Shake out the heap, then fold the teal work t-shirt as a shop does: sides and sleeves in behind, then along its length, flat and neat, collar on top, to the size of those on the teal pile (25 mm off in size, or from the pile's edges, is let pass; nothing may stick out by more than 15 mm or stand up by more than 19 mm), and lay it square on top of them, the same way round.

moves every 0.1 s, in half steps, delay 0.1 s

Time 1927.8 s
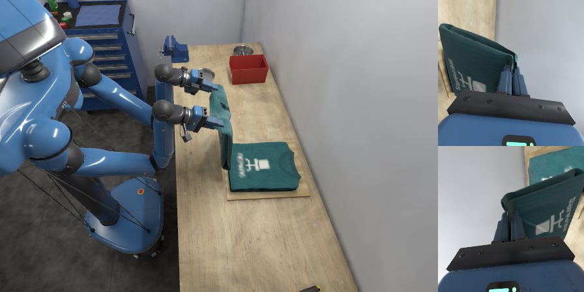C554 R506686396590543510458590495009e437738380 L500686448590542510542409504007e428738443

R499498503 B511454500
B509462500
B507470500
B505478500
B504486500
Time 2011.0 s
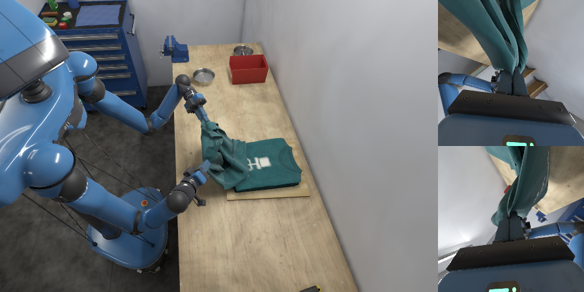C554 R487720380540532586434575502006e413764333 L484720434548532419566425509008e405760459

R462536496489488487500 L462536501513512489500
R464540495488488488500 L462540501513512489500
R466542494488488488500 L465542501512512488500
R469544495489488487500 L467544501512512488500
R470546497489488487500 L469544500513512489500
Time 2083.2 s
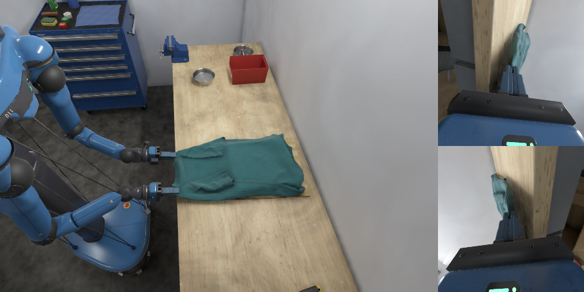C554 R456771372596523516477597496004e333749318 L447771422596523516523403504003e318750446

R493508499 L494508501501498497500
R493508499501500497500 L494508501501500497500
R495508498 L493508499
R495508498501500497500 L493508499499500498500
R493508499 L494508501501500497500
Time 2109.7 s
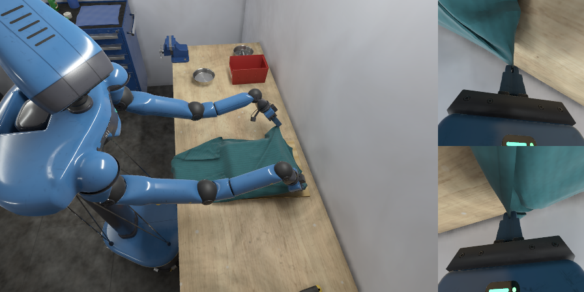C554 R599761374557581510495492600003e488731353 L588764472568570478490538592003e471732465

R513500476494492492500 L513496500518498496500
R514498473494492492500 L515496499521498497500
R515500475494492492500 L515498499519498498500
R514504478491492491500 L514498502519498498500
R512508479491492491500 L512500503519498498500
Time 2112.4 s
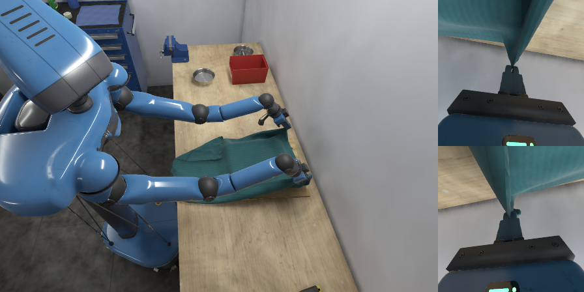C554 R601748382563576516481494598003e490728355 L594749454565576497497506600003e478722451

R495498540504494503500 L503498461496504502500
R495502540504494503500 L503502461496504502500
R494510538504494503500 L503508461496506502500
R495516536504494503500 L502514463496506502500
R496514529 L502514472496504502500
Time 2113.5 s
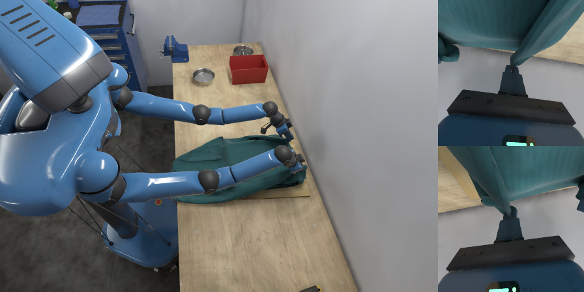C554 R599752397558578524474490596003e490724361 L596752439562578489504510599003e480717445

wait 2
R498504505500502500500
R496508511
R495516518499502498500
R495520522499504498500
R494522525
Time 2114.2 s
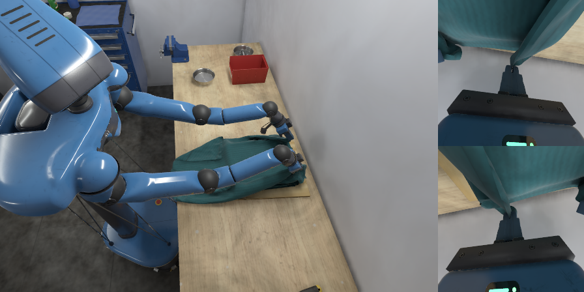C554 R599755400559578522476490597003e489725363 L596752440562578489504510599003e480717445

R496522524500502500500
R494526521
R496524520
R498522514
R500514509
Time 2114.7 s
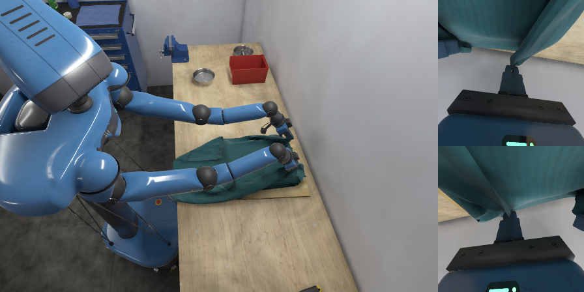C554 R598761405559578521478491597003e488725366 L596752440562578489504510599003e480717445

R497508504
R498504501
hold
hold
hold
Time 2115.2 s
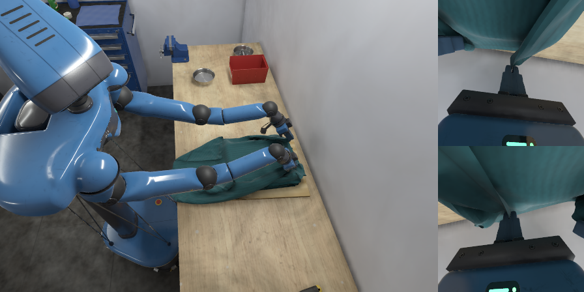C554 R597763406559578521478491597003e488725366 L596752440562578489504510599003e480717445

hold
R503498512501500502500
R504498522501500502520
R501498524
R499498521
R499498512
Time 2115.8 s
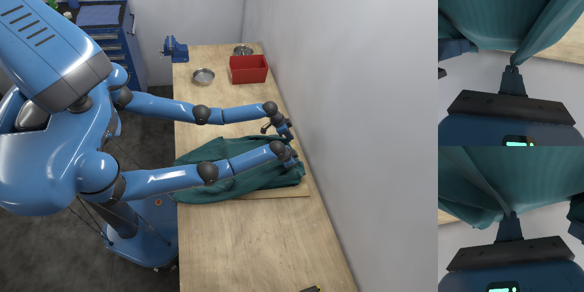C554 R598763410559578521478490597003e489720369 L596752440562578489504510599003e480717445

R499498503
hold
hold
hold
L498498501
hold
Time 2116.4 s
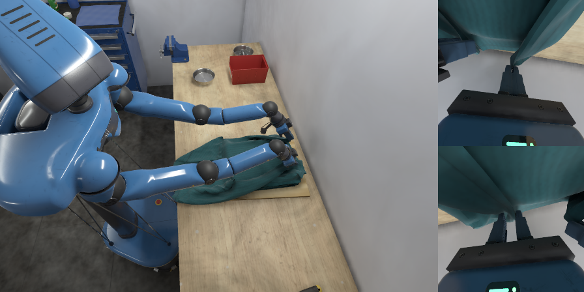C554 R598763411559578521478490597023e489719369 L596752440562578489504510599003e480717445

hold
R497488499
R492478497500498500500
R487468495
R483462493499498498504
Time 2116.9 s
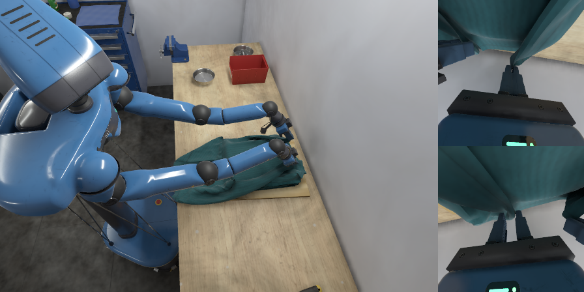C554 R597760411559578522477490597023e488721369 L596752440562578489504510599003e480717445

R482462486495494498500 L499500498
R481466480488490499508 L500500496
R483468470487486500500 L501502493499498498500
R484472463484486499512 L500502491
R483474460484486499500 L499504489
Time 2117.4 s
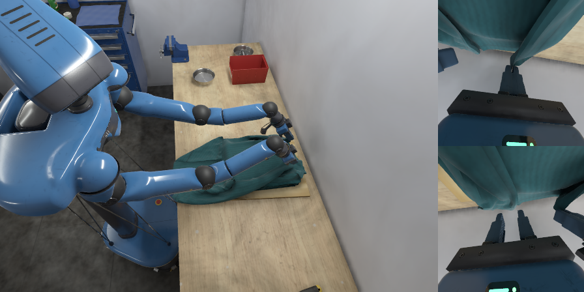C554 R592751406558579521470497595031e487727367 L596752439562578490504510599003e480718445

R481474460487486500504 L499504489
R479476461484486499500 L499506489
R479476466482484500505 L501508488
R476476469481480498500 L501508488500498500500
R473478471481476498505 L498508487
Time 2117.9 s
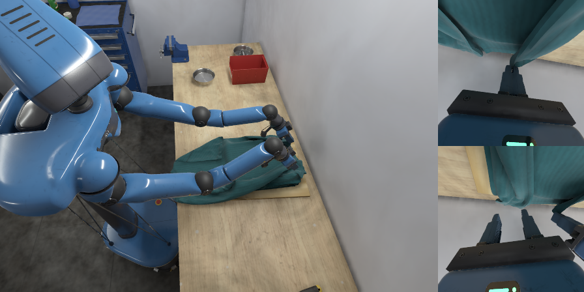C554 R587744396556581517457512589044e486731363 L596754436562578490503511599003e480718443

R471480472481476498500 L497514486
R468478471480476496505 L500516487501498497500
R464480473479476497500 L499516485
R466482476479478499500 L499516485
R472484483484482499500 L498512487499500498500
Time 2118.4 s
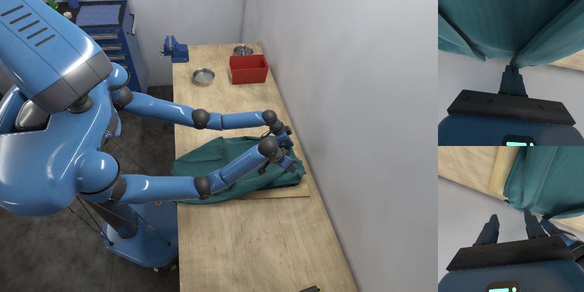C554 R579738388555582514438529573054e484736360 L596758432563577491502510599003e479720441

R478490486488486499500 L498512492
R488496493 L500508496
R496498497498498501503
hold
hold
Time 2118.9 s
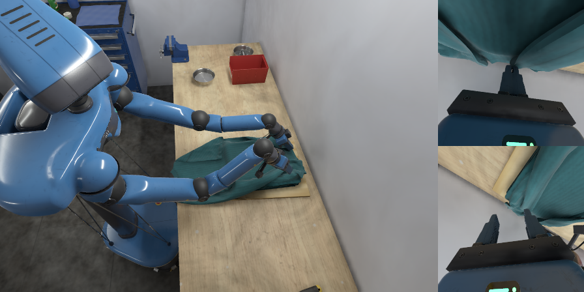C554 R574736384555583512431536563054e483738360 L596761430564576491502510599003e479721440

hold
hold
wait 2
L501502493
L500506487
L501506484
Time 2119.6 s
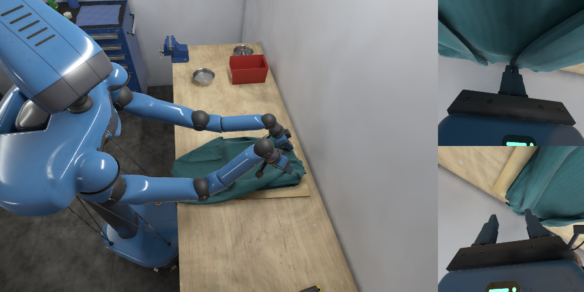C554 R574736384554583512431535563057e483738360 L596761430564576491502510599003e479721439

L504506485500500500520
L503504483
L501500484
L501498488
hold
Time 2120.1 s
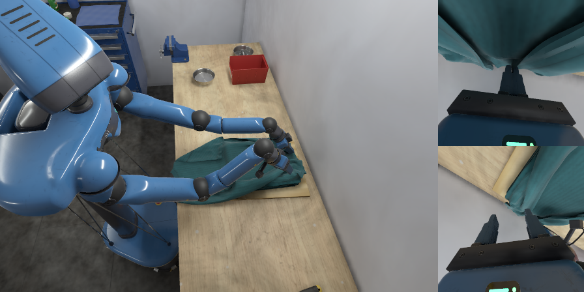C554 R574736384554583512431535563057e483738360 L597763425564577491502510599005e479718437

L498500501
hold
hold
hold
hold
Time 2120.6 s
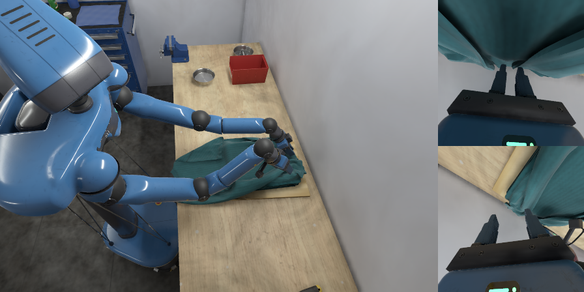C554 R574736384554583512431535564057e483738360 L597762425564576491502510599023e479718437

hold
L500498500
R500492500e498494501 L500492500e502486499
R500478500e498480501 L500478500e502474499
R498462501e500466500 L498462501e500464500
R498450501e501456502 L497450499e499458498
R498442501e504450503 L497442499e499456498
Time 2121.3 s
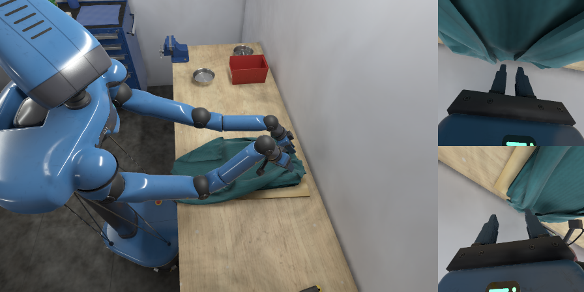C554 R574730385554583512431536564057e483734360 L597756425564577491502510599023e480713437

R498450501e501456502 L498450501e502456499
R500458500e500460500 L500458500e502456499
R500460500e500460500 L500458500e502458499
R500458500e500460500 L500458500e499458498
R499458498e500460500 L498460501e500458500
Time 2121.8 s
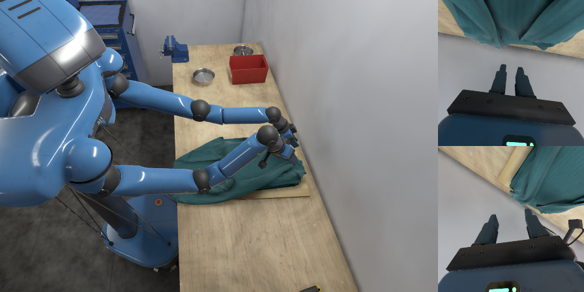C554 R574715385554583512431535564057e484718360 L597742425564577491502510599023e480699437

R497460499e497460499 L498458501e500456500
R498466501e496464500 L500464500e499456498
R500478500e496476500 L500478500e501466497
hold
hold
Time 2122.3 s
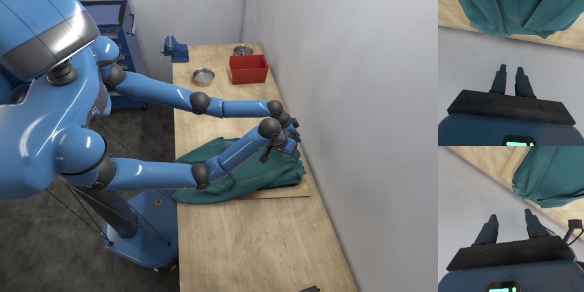C554 R574708384554583512431536564057e483711360 L597735425564576491502510599023e480690437

L500500500
hold
hold
R493500499497498499500 L488494508507504501503
R488506497495494498500 L477492516513510500508
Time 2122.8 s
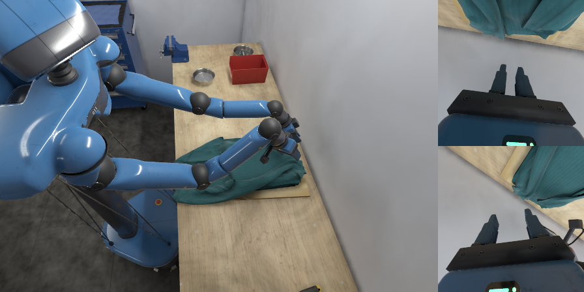C554 R574708384554583512431536563057e483711360 L597735425564577491502510599023e480690437

R483512497494490496500 L465490524518516500500
R480516496491488495500 L457488530523520502513
R477516494489488496500 L452488530528524502500
R474518493489486496500 L451490526527524500508
R475518494489486496500 L451492522525524501500
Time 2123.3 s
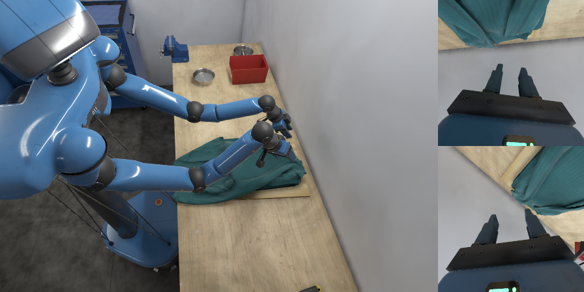C554 R569712383556582511427543553057e479716359 L586732432562578496520489597040e473706439

R473516495489486496503 L451494517525524501504
R472516493489486496500 L450494516525526501500
R472518493489484496504 L450496516526526503504
R472518493489484496500 L449496514525526501500
R471518494487486495500 L448496512523526502504
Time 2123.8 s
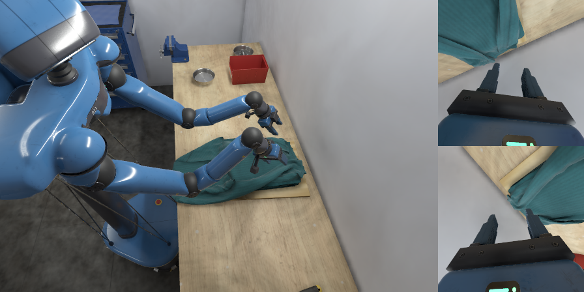C554 R561717381558581511422550537061e473724358 L572731437561579500542468585048e465719440

R469518495487486495500 L447496510523526502500
R468518493489484496504 L446496508523526502504
R465518492489484496500 L444498503523526502500
R463518493489486496503 L439498498525526501505
R461518492489486496500 L436498496523528502500
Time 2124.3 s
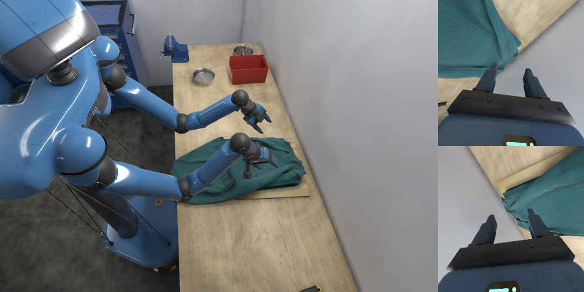C554 R553723380559580511420557519068e465732356 L556730439560580503561452563061e457728441

R456516492490484498503 L432498493522528500506
R453516494492484497500 L427500491522528500500
R448518494492484497500 L421500489521528501505
R446518493492484497500 L417500489521526501500
R445516491492486497504 L415500490521526501503
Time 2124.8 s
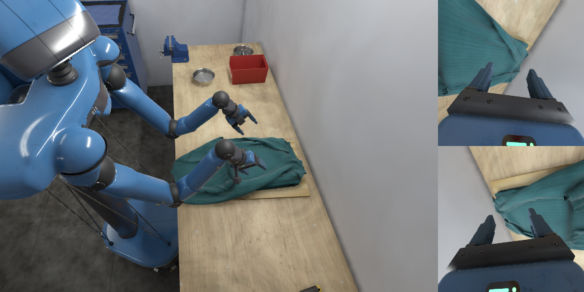C554 R540728378560579513420560502071e455740353 L536730437561579504574441534072e445738440

R453514494494488496500 L429500490516522501500
R467510496495492498500 L450502493512516501500
R483506497 L476502496507508501500
L495502498
hold
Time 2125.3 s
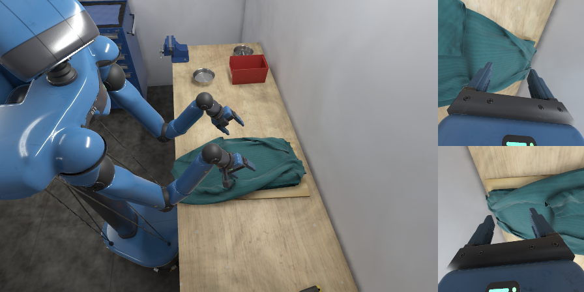C554 R530730377561578514422562493075e446745351 L522730436562579504577439515075e434744439

L500500500
R498498501501500502497
R495502503504504503497 L494498501
R491508504507510505500 L490500503500500500497
R485516510512518507500 L486504503498502501500
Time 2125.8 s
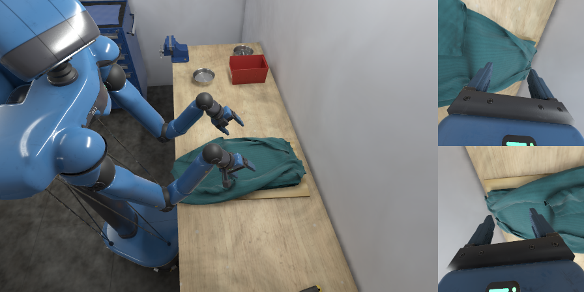C554 R530731377560579514421561496072e446745351 L521730436561579504578439515075e434745439

R480520514516522510493 L482506504498502501495
R479522517518524514500 L480506505
R479524517518524514497 L479506503498500501500
R481526516518524514500 L479506503
R481526516516524514496 L478506504498500501497
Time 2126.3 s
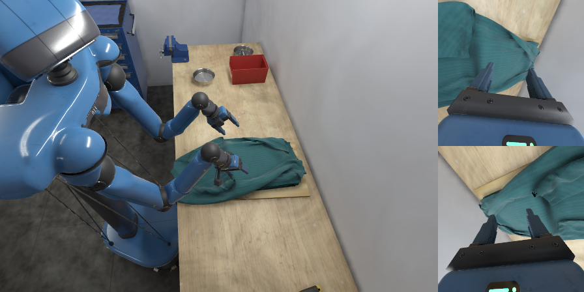C554 R525737381554583514417550523062e443747352 L516732437561579502578440516070e430747440

R479526517515524513500 L478508504498502501500
R479526517517524512496 L479506503
R481526516517526512500 L478506504498500501500
R481528516515526513497 L478506504496500502496
R480530519511526514500 L478508504496498502500
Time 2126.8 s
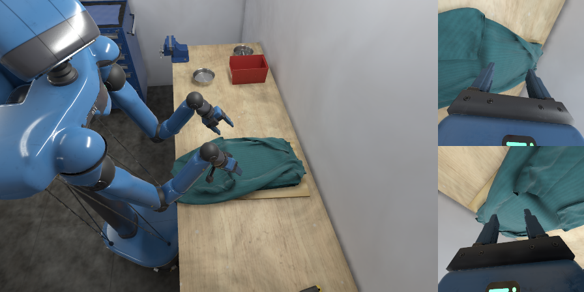C554 R519745385547587515420534550051e439748352 L510734438560580500579440516063e425749441

R480530519511526514496 L479510503497498504500
R482530518511526514500 L479508503497500504500
R482530518511526514496 L479508503496500502496
R480534519511526514500 L477508502496498502500
R480536519511526514497 L475510503497498504500
